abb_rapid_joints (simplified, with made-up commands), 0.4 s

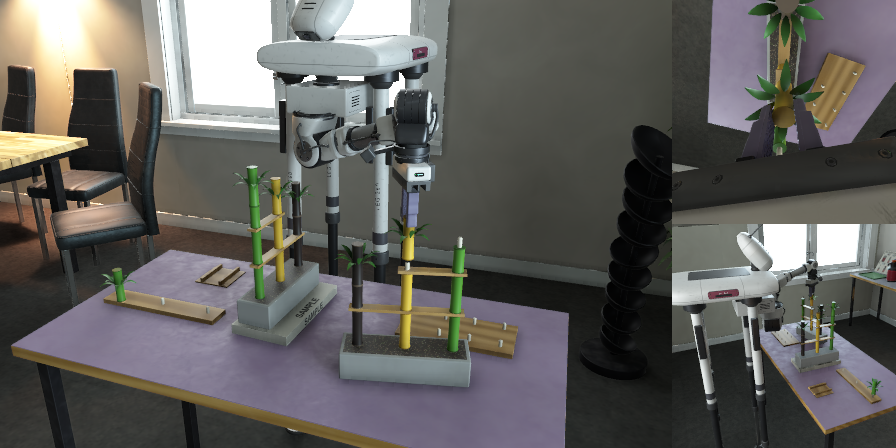R joints -79 107 82 62 78 105 68, 666 447 361, 0 0 -100, -81 -59 0, 23. Torso joints 684. Base. Camera 1715 819 761, -83 -43 -35, -45 89 -1
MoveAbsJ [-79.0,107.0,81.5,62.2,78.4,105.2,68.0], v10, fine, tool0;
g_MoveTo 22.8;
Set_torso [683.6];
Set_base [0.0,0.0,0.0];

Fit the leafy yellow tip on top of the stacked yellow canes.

MoveAbsJ [-79.6,104.9,82.6,64.2,79.3,103.0,67.2], v60, fine, tool0;
g_MoveTo 0.3;
